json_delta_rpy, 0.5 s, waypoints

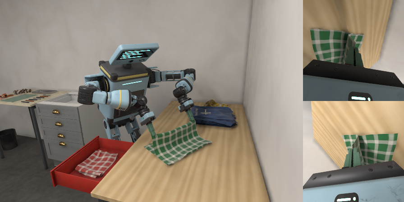R 569 -129 945, 57 0 -82, -82 0 -57, 2. L 569 206 945, 57 0 -82, 82 0 57, 2. Base. Camera 1383 -716 1448, -78 56 -29, 60 80 -5

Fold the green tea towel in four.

{"right": {"position": {"x": -22.9, "y": 0.0, "z": -36.1}, "rotation": {"roll": 0.1, "pitch": -0.4, "yaw": 0.0}, "grip": 0.01}, "left": {"position": {"x": -23.0, "y": 0.4, "z": -36.1}, "grip": 0.00}}
